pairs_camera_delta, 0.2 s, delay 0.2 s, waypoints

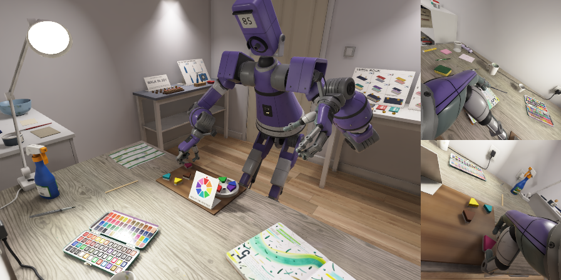R -104 113 1144, 0 92 40, -88 20 -44, 25, tips 16 19 107, 16 74 108, 6 44 74, -10 41 66. L 247 -3 710, -78 55 31, -7 -56 83, 96, tips 15 12 123, 21 -106 124, 4 -106 125, -13 -107 122. Base. Camera 1342, -1 -92 -40

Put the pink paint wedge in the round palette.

R: position x=+0 y=+2 z=+1 rotation rx=+0.0 ry=+0.2 rz=+0.1 grip=-2 thumb thumb_x=+0 thumb_y=+2 thumb_z=+0 index index_x=+0 index_y=-3 index_z=+0 middle middle_x=+0 middle_y=+0 middle_z=+0 ring ring_x=+0 ring_y=+0 ring_z=+0 | L: position x=+1 y=-1 z=+0 rotation rx=+0.1 ry=+0.0 rz=-0.1 | base forward=-1 left=+0 turn_left=+0.0
